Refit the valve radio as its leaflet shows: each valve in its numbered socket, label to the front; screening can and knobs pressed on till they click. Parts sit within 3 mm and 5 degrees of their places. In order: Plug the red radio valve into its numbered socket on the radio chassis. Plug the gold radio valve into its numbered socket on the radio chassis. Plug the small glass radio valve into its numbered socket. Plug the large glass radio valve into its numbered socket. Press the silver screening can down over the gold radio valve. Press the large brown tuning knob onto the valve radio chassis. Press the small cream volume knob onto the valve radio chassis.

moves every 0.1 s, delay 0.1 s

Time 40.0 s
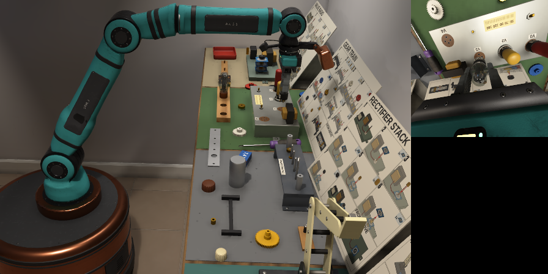C531 R568661609500600500504500600035

hold
hold
hold
R499502501
R499507501
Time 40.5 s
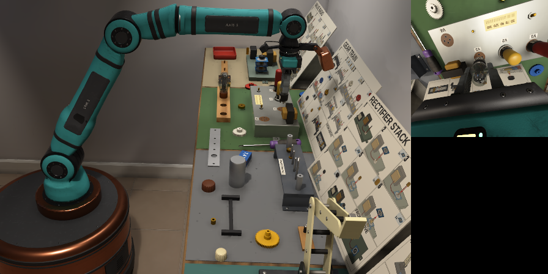C531 R569662609500600500504500600035

R499513501
R499516500
R499514500
R498511500
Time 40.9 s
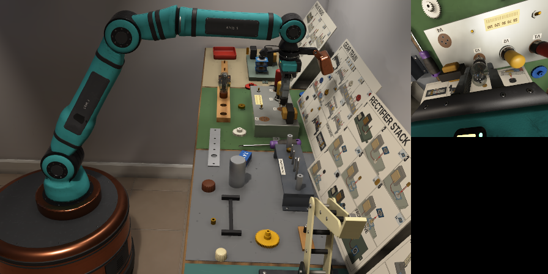C531 R569667609499600500504500600035

R498507501
R498506501
hold
hold
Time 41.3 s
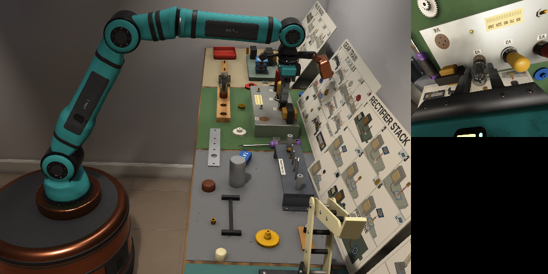C531 R568670609500600500504500600035

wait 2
R499501500
R499504500
R499507500
R499507501
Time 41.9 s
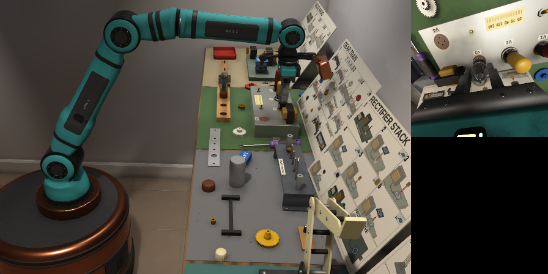C531 R569671609500600500504500600035

R499505501
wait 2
R499502500
R499500500
R499498500
R499497500
hold
